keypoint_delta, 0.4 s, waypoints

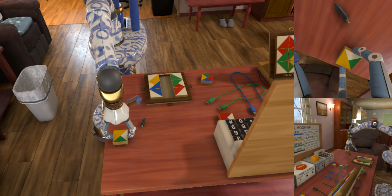R -126 616 464, 0 100 0, 6 0 -100, 109, tips 0 -112 126, 33 17 148, -33 17 148. Base. Camera 1426, -3 69 72, 100 4 0

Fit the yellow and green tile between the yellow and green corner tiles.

R508458515492499485508499516t500501500i492499499m508499499 B500500500
